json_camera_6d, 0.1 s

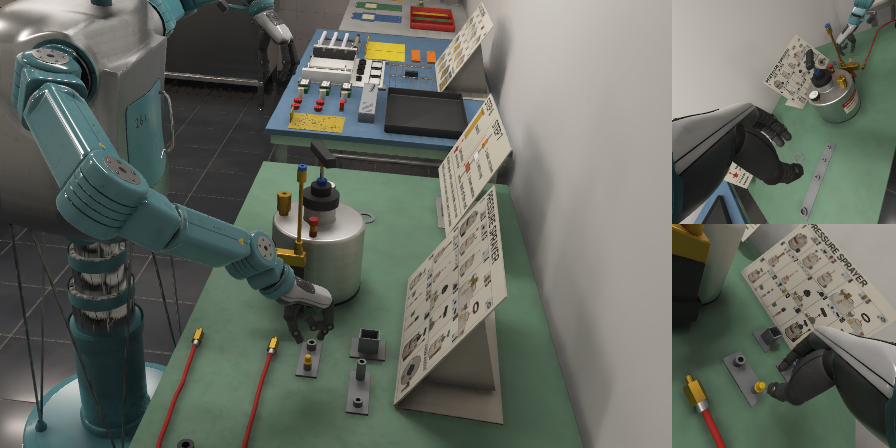R -47 202 1261, -2 87 49, 97 -11 23, 12, tips 15 28 124, 15 66 126, 7 43 74. L -144 -365 1659, -7 88 48, -81 -33 48, 39, tips 15 -20 124, 23 -74 126, 6 -74 125. Base. Camera 868, 6 -88 -48
{"right": {"position": [-0.047, 0.202, 1.261], "rotation": [-0.252, -0.477, 0.842, 0.968, -0.107, 0.228], "gripper": 0.012, "thumb": [0.015, 0.028, 0.124], "index": [0.015, 0.066, 0.126], "middle": [0.007, 0.043, 0.074]}, "left": {"position": [-0.144, -0.365, 1.659], "rotation": [-0.580, 0.357, -0.733, -0.812, -0.326, 0.484], "gripper": 0.039, "thumb": [0.015, -0.020, 0.124], "index": [0.023, -0.074, 0.126], "middle": [0.006, -0.074, 0.125]}, "base": [0.000, 0.000, 0.000]}

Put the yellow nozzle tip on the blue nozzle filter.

{"right": {"position": [-0.049, 0.219, 1.270], "rotation": [-0.251, -0.477, 0.842, 0.968, -0.107, 0.228], "gripper": 0.012, "thumb": [0.015, 0.027, 0.124], "index": [0.015, 0.067, 0.126], "middle": [0.007, 0.043, 0.074]}, "left": {"position": [-0.144, -0.366, 1.659], "rotation": [-0.580, 0.357, -0.732, -0.812, -0.325, 0.484], "gripper": 0.040, "thumb": [0.015, -0.020, 0.124], "index": [0.023, -0.074, 0.125], "middle": [0.006, -0.074, 0.125]}, "base": [0.000, 0.000, 0.000]}
